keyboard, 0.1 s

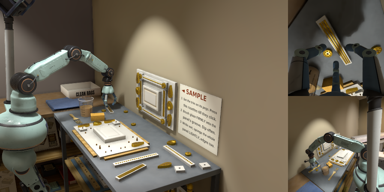R -268 704 2223, 0 100 0, 76 0 -65, 57, tips 0 -36 147, 32 18 146, -32 18 147. Base. Camera 755, 0 27 96, 100 -1 0

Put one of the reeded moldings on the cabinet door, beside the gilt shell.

> f8
